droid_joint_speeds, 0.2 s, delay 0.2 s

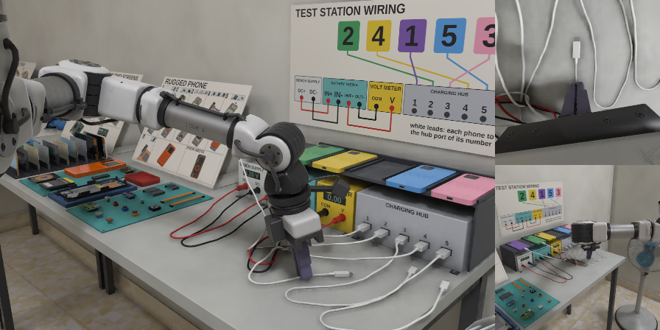R joints -34 91 103 118 -75 -69 -45, 659 -207 17, 16 -14 -98, -68 -74 0, 2. Torso joints 639. Camera -11 -479 407, 84 47 -27, 49 -87 -1

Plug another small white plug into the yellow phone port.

[0.00, 0.00, 0.01, 0.01, 0.01, 0.00, 0.00, 1.00, 0.000]
